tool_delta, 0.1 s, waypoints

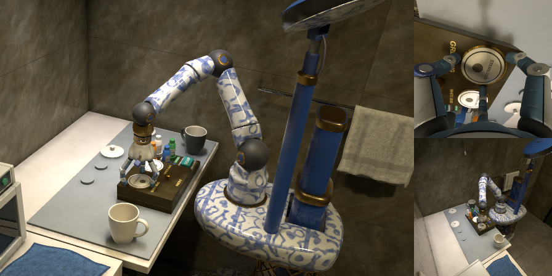R -134 890 1271, -1 100 -1, -86 0 52, 90, tips 0 -53 146, 46 26 147, -46 26 146. Base. Camera 1798, 6 48 87, 99 -11 0

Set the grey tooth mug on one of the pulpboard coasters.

R497501482500499500504t500497500i503502500m497502500 B500500500
